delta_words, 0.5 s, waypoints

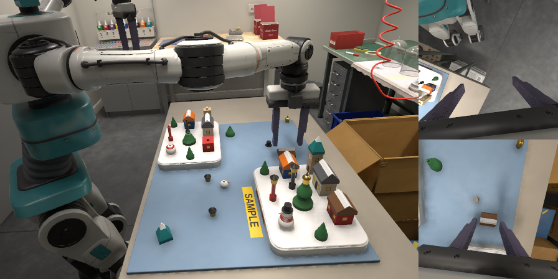R 204 415 671, 0 100 0, 100 0 -3, 60. L -325 209 1092, 0 100 0, -55 0 83, 128. Base. Camera 473, -3 51 86, 100 6 0

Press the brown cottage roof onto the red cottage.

R down 12 away 1 tipaway 0 B500500500
